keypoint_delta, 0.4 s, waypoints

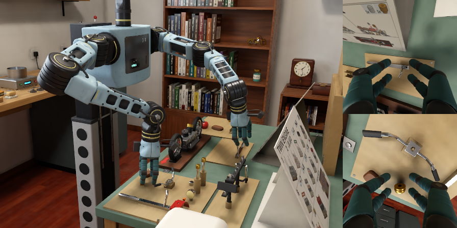R -68 535 1023, -7 100 -2, 15 -1 -99, 37, tips 19 -27 131, 19 26 131, -19 27 131, -19 -27 131. L 292 479 1247, 25 94 23, -35 31 -88, 36, tips 19 26 131, 19 -26 131, -19 -25 131, -19 25 131. Base. Camera 1370, 1 29 96, 100 -2 0

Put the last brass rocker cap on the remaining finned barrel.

R440489490612479523613479514t500500499i500500500m500499500r500500501 L499499500502500504499502496t500500500i500500500m500500500r500500500 B500500500
